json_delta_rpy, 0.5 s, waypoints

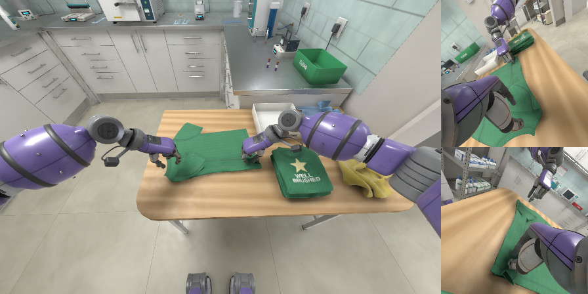R 483 -120 817, 0 0 -100, -4 100 0, 0, tips 15 37 124, 16 60 125, 6 44 73, -10 40 65. L 440 183 865, -1 0 -100, -33 94 0, 19, tips 15 -23 124, 15 -71 125, 6 -43 74, -10 -40 66. Base. Head 0 52. Camera 157 0 1319, 62 0 -78, 0 -100 0

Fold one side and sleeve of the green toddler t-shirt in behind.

{"right": {"position": {"x": 0.3, "y": -0.3, "z": -0.8}, "grip": 0.03, "thumb": {"thumb_x": 0.2, "thumb_y": -1.3, "thumb_z": -0.1}, "index": {"index_x": 0.1, "index_y": 0.4, "index_z": 0.3}, "middle": {"middle_x": -0.1, "middle_y": -0.1, "middle_z": 0.0}, "ring": {"ring_x": 0.0, "ring_y": 0.0, "ring_z": 0.1}}, "left": {"position": {"x": 3.1, "y": 17.5, "z": -42.2}, "rotation": {"roll": -0.2, "pitch": -0.5, "yaw": 12.4}, "grip": 0.09, "thumb": {"thumb_x": 0.2, "thumb_y": -8.3, "thumb_z": -0.4}, "index": {"index_x": -0.3, "index_y": 8.3, "index_z": -0.4}, "middle": {"middle_x": 0.0, "middle_y": -0.1, "middle_z": -0.5}, "ring": {"ring_x": 0.0, "ring_y": 0.0, "ring_z": 0.2}}, "base": {"forward": 0.0, "left": 0.1, "turn_left": 0.0}}
